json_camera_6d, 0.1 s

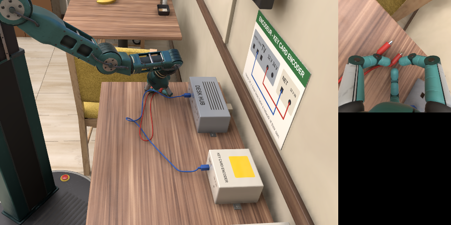R -36 -103 1479, 7 36 93, 96 -27 3, 22, tips 0 -19 136, 17 10 137, -17 10 137. Base. Camera 855, 7 -78 -62
{"arm": {"position": [-0.036, -0.103, 1.479], "rotation": [-0.260, -0.892, 0.370, 0.963, -0.269, 0.028], "gripper": 0.022, "thumb": [0.000, -0.019, 0.136], "index": [0.017, 0.010, 0.137], "middle": [-0.017, 0.010, 0.137]}, "base": [0.000, 0.000, 0.000]}

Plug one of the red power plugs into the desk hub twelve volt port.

{"arm": {"position": [-0.037, -0.096, 1.483], "rotation": [-0.260, -0.891, 0.372, 0.962, -0.270, 0.026], "gripper": 0.023, "thumb": [0.000, -0.020, 0.137], "index": [0.017, 0.010, 0.137], "middle": [-0.017, 0.010, 0.137]}, "base": [0.000, 0.000, 0.000]}
